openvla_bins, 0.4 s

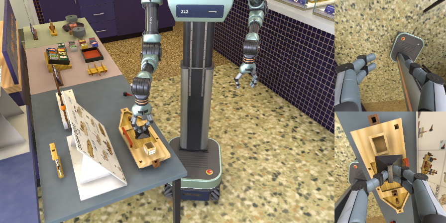R -120 80 1353, -5 81 58, -97 11 -24, 6, tips 0 -12 144, 12 12 146, -12 11 146. L 445 -150 1635, 4 81 59, -98 14 -12, 64, tips 0 41 145, 12 -40 146, -12 -40 146. Base. Camera 1024, -2 -81 -59

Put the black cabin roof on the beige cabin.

150 153 102 128 102 110 0 128 128 128 128 128 128 128 128 128 128 128 128 128 128 128 130 128 128 128 128 128 128 128 128 128 128 128 128
